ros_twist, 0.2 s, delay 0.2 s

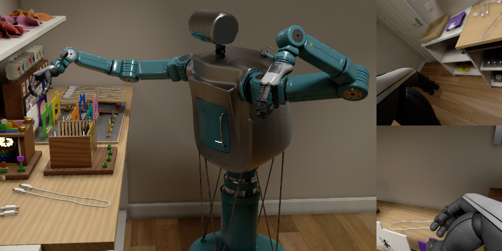R 676 -501 146, 35 61 -71, 87 -50 -1, 16, tips 15 31 124, 24 62 126, 7 62 125. L 297 469 246, 0 0 -100, -91 -42 0, 96, tips 15 12 123, 21 -106 124, 4 -106 125. Base. Camera 1285 1536 638, -53 -80 -30, -84 55 1

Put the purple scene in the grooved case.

right_twist: {linear: {x: 0.000, y: 0.000, z: -0.006}, angular: {x: 0.00, y: 0.00, z: 0.00}}
right_gripper: {position: 0.015}
right_thumb: {thumb_x: 0.000, thumb_y: 0.000, thumb_z: 0.000}
right_index: {index_x: 0.000, index_y: 0.000, index_z: 0.000}
right_middle: {middle_x: 0.000, middle_y: 0.000, middle_z: 0.000}
left_twist: {linear: {x: 0.000, y: 0.000, z: 0.000}, angular: {x: 0.00, y: 0.00, z: 0.00}}
left_gripper: {position: 0.096}
left_thumb: {thumb_x: 0.000, thumb_y: 0.000, thumb_z: 0.000}
left_index: {index_x: 0.000, index_y: 0.000, index_z: 0.000}
left_middle: {middle_x: 0.000, middle_y: 0.000, middle_z: 0.000}
cmd_vel: {linear: {x: 0.000, y: 0.000}, angular: {z: 0.00}}
